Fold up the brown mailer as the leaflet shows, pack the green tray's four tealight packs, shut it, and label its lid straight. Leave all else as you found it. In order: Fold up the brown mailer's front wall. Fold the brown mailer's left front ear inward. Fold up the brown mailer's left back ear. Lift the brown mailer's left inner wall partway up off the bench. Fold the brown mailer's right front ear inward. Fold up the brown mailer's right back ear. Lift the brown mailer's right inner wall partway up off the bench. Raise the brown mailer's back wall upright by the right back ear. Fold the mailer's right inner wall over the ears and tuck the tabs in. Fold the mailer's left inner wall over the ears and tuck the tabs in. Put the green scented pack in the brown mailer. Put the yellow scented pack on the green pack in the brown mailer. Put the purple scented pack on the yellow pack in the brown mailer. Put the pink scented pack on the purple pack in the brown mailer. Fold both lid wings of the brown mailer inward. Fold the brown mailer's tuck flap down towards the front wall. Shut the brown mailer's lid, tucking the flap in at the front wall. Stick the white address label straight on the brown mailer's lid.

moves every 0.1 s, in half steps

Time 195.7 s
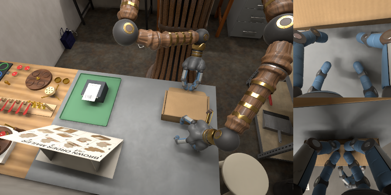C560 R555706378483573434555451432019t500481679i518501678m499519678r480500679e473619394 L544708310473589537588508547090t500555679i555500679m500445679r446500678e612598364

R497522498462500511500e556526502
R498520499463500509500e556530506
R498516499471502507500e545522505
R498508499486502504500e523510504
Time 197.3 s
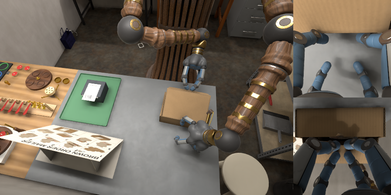C560 R552690367478553418559440446019t500481678i521499680m500519678r480500679e479613391 L545708309473589537588508547090t500554679i552499678m500445679r446500678e612598364

R487496465503500499500i499504499e478476494
R487506463505500498500e473482499 Lt500501500i508505502
R490510469506500497500e477488501 Li509505502
Rt500499501i499499500 Li509505501
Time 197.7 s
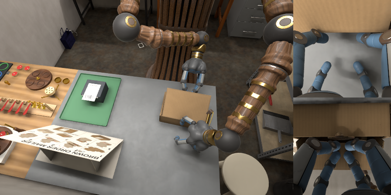C560 R550691361479556420558441444018t500481678i520503679m500518678r481500678e476609390 L545708309472588537588507547090t500555679i553499679m500445679r446500678e612598364

Ri500498500m498502502 Li509505501
Ri500497500r498500501
R497500498m499503502
Ri500499500r498501501
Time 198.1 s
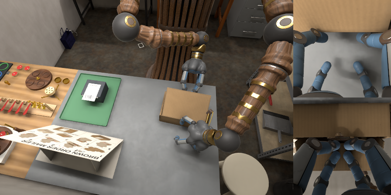C560 R550691361479556420558441444018t500480679i520500679m500518678r481500678e475609390 L544708310472589537588508547090t500555679i555500679m500445679r446500678e612598364

Rm499504502
Rr498501501 Li508505500
R500494509t500496500i504500500m499508502r494501501
R509482542502502501500t500491500i510500500m499515501r487501501
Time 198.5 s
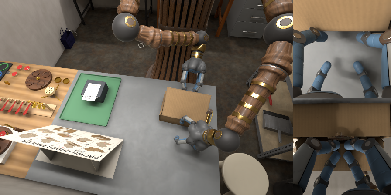C560 R551690363479556420558441444022t500478679i521500679m499520679r479501679e475609390 L544708310472589537588507547091t500555679i557501679m500445679r446500678e612598364

R516466564505502498500t500486500i515500500m500523501r479500501
R516444557516500495500t500483500i518500500m500528500r474500500e488488498
R509426537527500492500t500485500i516500500m500524499r474499498e464466495 Li502502500
R501416514533500491500m501508499r490499499e452438491 Li500501500
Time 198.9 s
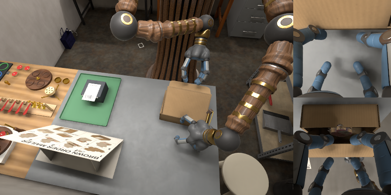C560 R554678373482568429556448435069t500459679i540500678m499548678r452500678e473607390 L545708310473589537588508547091t500555679i561503679m500445679r446500678e612598364

R495418493533500491500m501498500r501499500e449416489 Li498500500
R489426466533500491500m501494500r507500501e439420498 Li497499500
R486438448534500492500 Li496498500
R483460445534500492500 Li496497500
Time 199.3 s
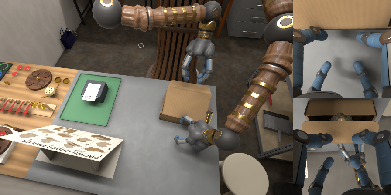C560 R552664366486585449553463424067t500457679i543500679m500544678r456500679e461592389 L545708310473589537588508547091t500555679i558502679m500445679r446500678e612598364

R482478446534500489500m500499500
R485490450534500489500
R487494458528500491500e473498510
R494496478515500494500
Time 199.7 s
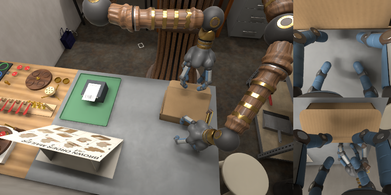C560 R549663356492595470551478417067t500457679i543500679m500543678r457500679e452590392 L544708310473589537588508547091t500555679i556500679m500445679r446500678e613598364

R498496495
R501498503
hold
hold
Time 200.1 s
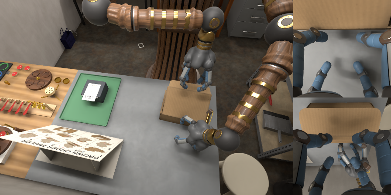C560 R549663356492595470551478417067t500457679i543500679m500543678r457500679e452590392 L545708310473589537588508547091t500555679i556500679m500445679r446500678e613598364

hold
hold
R502498501
hold
hold
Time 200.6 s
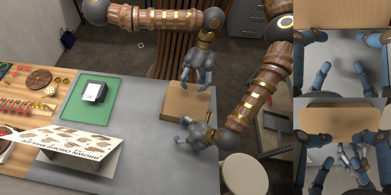C560 R549663356492595470551478417067t500457679i543500679m500543678r457500679e452590392 L544708310473589537588508547091t500555679i556500679m500445679r446500678e613598364

hold
R497526505513500498500
R494552506524500495500
R493560508522500494500
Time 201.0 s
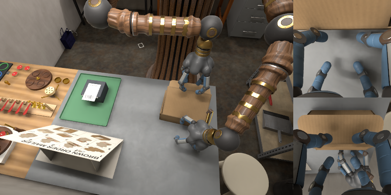C560 R549671357494598481551486415067t500457679i543500679m500543678r457500679e452595393 L545708310473589537588508547091t500555679i556500679m500445679r446500678e613598364

R495552509e494532510
R499536511490500501500e501510503
R501518510474500506500e505502498
R503510511466500508500i499500500e509502496
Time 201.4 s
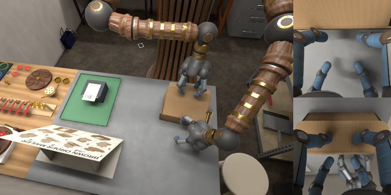C560 R548678358493595471551479417067t500457679i543499678m500543678r457500679e451598394 L544708310473589537588508547091t500555679i555500679m500445679r446500678e613598364

R501510510465500510500e517504494
R501512507465500510500e523504492
R500512504465500510500e528504491
R500512504465500510500e531508490
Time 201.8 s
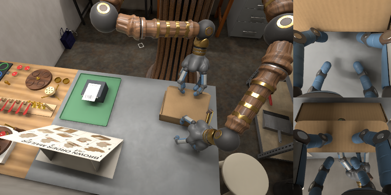C560 R549680358487585450553463424067t500457679i543499679m500543678r457500679e456599392 L544708310473589537588508547091t500555679i555500679m500445679r446500678e612598364

R500512504465500510500i499501501e535512490
R500512504465500510500e540514490
R501512503463500509500e544516491
R499514502462502511500e549518491 Lt500499500
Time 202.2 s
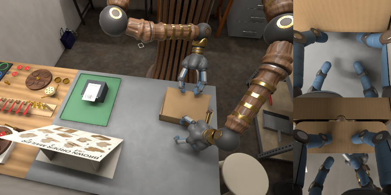C560 R549682358482565426557446438067t500457679i541500679m500543678r457500679e464602390 L544708310473589537588508547090t500555679i555500679m500445679r446500678e612598364

R497512501466502511500
R497508501480502507500 Lt500500499i500501500
hold
Ri502501501
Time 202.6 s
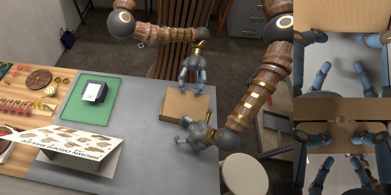C560 R549683358480555419559440445067t500457679i541500679m500543678r457500679e471604389 L544708310473589537588508546089t500554678i554499679m500445679r446500678e612598364

hold
R498502496i503500501
R498514496
R498528496 Lt500501501
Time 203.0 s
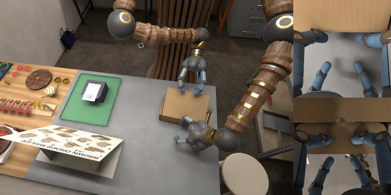C560 R549685358480555419559440445067t500457679i541500679m500543678r457500679e471605390 L544708310473589537588508546089t500554678i554500679m500445679r446500678e612598364

R498532499508502498500i504500501
R498528503519502495500e478504506 Li501502500
R499520506529502493500e469496506 Lt500501500
R501516507534500492500e461494508
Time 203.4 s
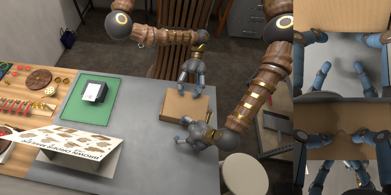C560 R549691359481567428556448436067t500457679i545500679m500543678r457500679e468607391 L544708310473589538588507546090t500555679i554500679m500445679r446500678e612598364

R500522509532500493500
R500530512526500491500i499500500
R501534510517500494500i499499500m500499500
R501534507511500497500
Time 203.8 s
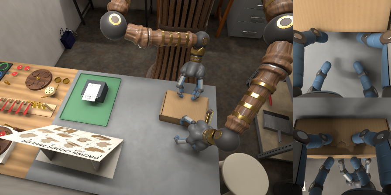C560 R549697361485579440554456428067t500457679i544500679m500543679r457501679e463609393 L544708310473589537588507547091t500555679i554500679m500445679r446500678e612598364

R501532507507500499500r501498500e500512504 Li501501500
R501528507505500498500e502510504
R500516504 Lt500499500
hold
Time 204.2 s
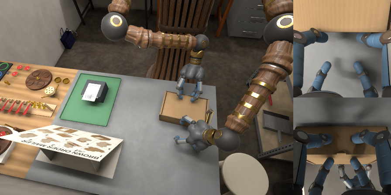C560 R550701362485580442554458427068t500457679i543500679m498545679r455502679e463611394 L545708310473589537588508547090t500555679i554500679m500445679r446500678e612598364

R499508502m503497500r504497500
R499506502r504496500 L499496502i502502500
R499496502 L497484494493498501500
R499486502m504496500r505495500 L493470487486494504500
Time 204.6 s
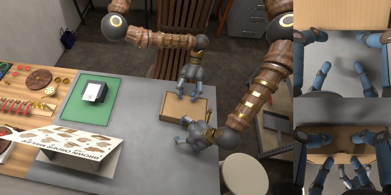C560 R550701362485580442554458427067t500457679i543500679m500543679r457500679e463611394 L544706308472590534588509547090t500554679i556501679m500445679r446500678e614597364

R499478502 L493460484484494505500i500499500
R499474502m500499500r501499500 L493464487484494505500i499499500
R499482502m499501500r499502500 L495476493489496503500
Rr498502500
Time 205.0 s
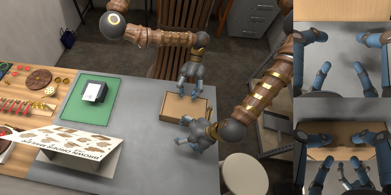C560 R550697362485581443554458427065t500457679i543500679m501541679r459498679e462609393 L543700305469592524586516549090t500554679i555501679m500445679r446500678e622588363

Rm499501500r498502500
hold
L498498503
hold
L500496504
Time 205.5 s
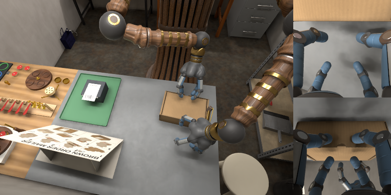C560 R550697362485581443554458427066t500457679i543500679m500542679r457500679e462609393 L543701305468592524586516549090t500554679i555501679m500445679r446500678e622588363

L500496504
hold
hold
R494450503511496501500t500503500i497500500m500497500r504500500e483462493 L515466502495496502500t500497500i498499500m500503500r502500500e523474499
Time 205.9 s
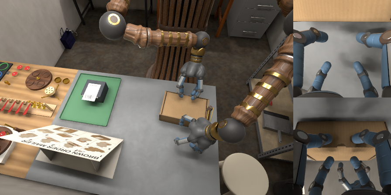C560 R549696362485582444554459426066t500457679i543500679m500542679r457500679e462609393 L543700306468592524585517549090t500554679i555501679m500445679r446500678e622588363

R482408504520492505500t500509500i491500500m500491500r509500500e462428490 L532436500489496503500t500492500i492499500m500508500r508500500e557442500
R454408499525488505500t500512500i487500500m500488500r513500500e434422504 L546426503486504501500t500488500i489500500m500512500r511500500e563432503
R427436495529488505500t500512500i487500500m500487500r513500500e413434520 L547438510485512498500t500488500i489500500m500512500r511500500e549440507
R403460489532488504500t500503499i495500498m500495498r505500498e403442533 L541456512485520494500t500488500i488500500m500512500r511500500
